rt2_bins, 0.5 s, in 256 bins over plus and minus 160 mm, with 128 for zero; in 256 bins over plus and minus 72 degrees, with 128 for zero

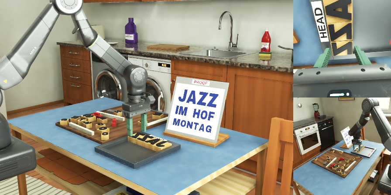R 543 -244 48, 0 0 -100, -100 -1 0, 63. Base. Camera -381 -1232 530, 68 69 -25, 71 -71 -1

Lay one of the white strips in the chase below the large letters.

0 119 159 151 128 128 127 208 128 128 128
